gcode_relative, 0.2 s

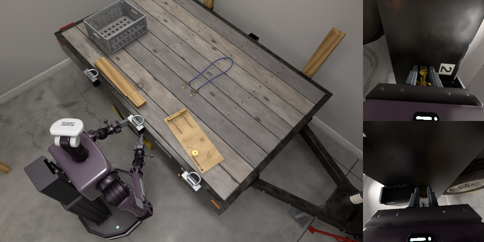R 438 109 635, 71 70 -3, -4 0 -100, 18. L 440 270 635, 98 -20 -3, 2 -1 100, 29. Base. Camera 80 -594 2246, 36 33 -88, 73 -68 4

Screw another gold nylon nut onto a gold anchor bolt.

T1 G91 G1 X0.1 Y0.0 Z-1.4 A-0.3 B-12.2 C0.1 S0.4
T2 G91 G1 X0.0 Y0.4 Z1.3 A0.2 B16.3 C0.1 S29.1
